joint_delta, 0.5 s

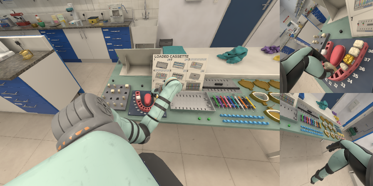R joints 36 -13 18 131 59 -164 56, 439 -225 1041, 0 0 -100, 100 0 0, 81, tips 13 -10 103, 18 89 104, 3 90 105. L joints 26 -3 16 101 21 -162 148, 413 360 891, 0 0 -100, 30 -95 0, 9, tips 13 -24 104, 13 -54 105, 6 -37 53. Torso joints 301. Base. Head 52 45. Camera 79 64 1430, 39 55 -74, 78 -62 -5

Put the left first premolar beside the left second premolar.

R501499501500500499500500 L475523469469514541523491t501488496i502510497m500500500 B500500500 E500500
